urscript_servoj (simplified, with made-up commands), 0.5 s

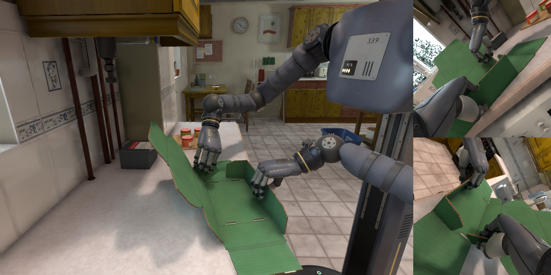R joints 31 36 -42 99 66 -63 -55, 516 -120 961, 27 -2 -96, 7 100 0, 0, tips 15 41 124, 20 52 126, 4 54 125, -12 55 121, -28 53 110. L joints 5 27 -59 121 -26 -61 50, 395 16 935, 35 -8 -93, -87 35 -35, 0, tips 15 -41 123, 20 -55 125, 4 -50 125, -12 -47 120, -27 -51 109. Torso joints 846. Base. Camera 680 547 1305, -22 -92 -32, -97 24 -1
right: servoj([0.5391, 0.6249, -0.7323, 1.7226, 1.1439, -1.1032, -0.9637])
right: rq_move(255)
right: set_thumb([0.015, 0.041, 0.124])
right: set_index([0.020, 0.052, 0.126])
right: set_middle([0.004, 0.054, 0.125])
right: set_ring([-0.012, 0.055, 0.121])
right: set_little([-0.028, 0.053, 0.110])
left: servoj([0.0917, 0.4638, -1.0382, 2.1158, -0.4469, -1.0600, 0.8757])
left: rq_move(255)
left: set_thumb([0.015, -0.041, 0.123])
left: set_index([0.020, -0.055, 0.125])
left: set_middle([0.004, -0.050, 0.125])
left: set_ring([-0.012, -0.047, 0.120])
left: set_little([-0.027, -0.051, 0.109])
set_torso([0.846])
set_base([0.000, 0.000, 0.0000])

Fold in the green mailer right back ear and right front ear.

right: servoj([0.3012, 0.7024, -0.7248, 1.9418, 0.7619, -0.7779, -0.9546])
right: set_thumb([0.019, 0.070, 0.108])
right: set_index([0.019, 0.033, 0.117])
right: set_middle([0.005, 0.046, 0.120])
right: set_ring([-0.012, 0.052, 0.120])
right: set_little([-0.026, 0.051, 0.109])
left: servoj([0.1127, 0.4495, -1.0338, 2.0840, -0.3904, -1.0680, 0.8647])
left: set_thumb([0.019, -0.069, 0.109])
left: set_index([0.020, -0.040, 0.118])
left: set_middle([0.005, -0.042, 0.121])
left: set_ring([-0.012, -0.045, 0.119])
set_base([0.000, 0.000, 0.0006])
